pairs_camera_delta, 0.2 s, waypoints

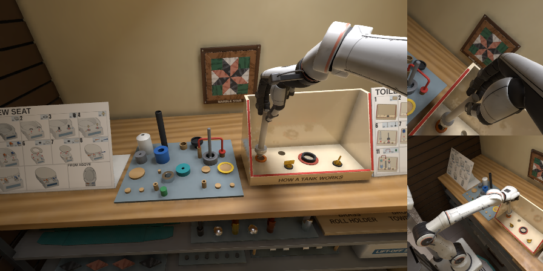R 202 -73 651, -1 69 73, -23 -71 67, 13, tips 22 48 176, 34 82 177, 9 82 177, -14 61 79, -31 60 72. Base. Camera 531, -5 -84 -54

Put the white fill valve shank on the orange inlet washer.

position x=+0 y=+4 z=+3 rotation rx=-1.9 ry=+0.7 rz=-0.9 grip=-13 thumb thumb_x=+1 thumb_y=+16 thumb_z=-5 index index_x=-1 index_y=-7 index_z=-2 middle middle_x=-1 middle_y=-8 middle_z=-3 ring ring_x=+0 ring_y=+0 ring_z=+0 little little_x=+1 little_y=+0 little_z=+0 | base forward=+0 left=+1 turn_left=+0.0
